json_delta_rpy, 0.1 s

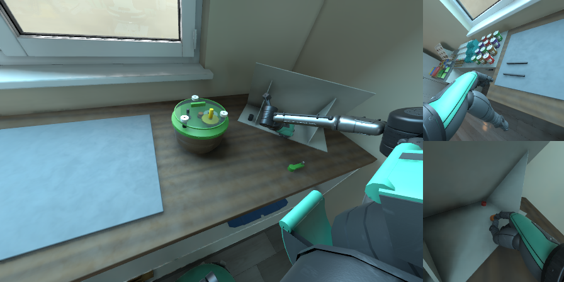R 411 -668 7, 29 -38 -88, -52 -83 19, 0, tips 33 78 95, 29 110 121, 5 40 64, -10 38 59, -22 38 54. L 389 428 212, 0 0 -100, -86 -51 0, 96, tips 15 12 123, 21 -106 124, 4 -106 125, -13 -107 122, -28 -104 102. Base. Head -35 35. Camera 161 -50 448, 54 -47 -70, -56 -82 12

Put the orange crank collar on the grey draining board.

{"right": {"position": {"x": 2.3, "y": 6.5, "z": 0.4}}}
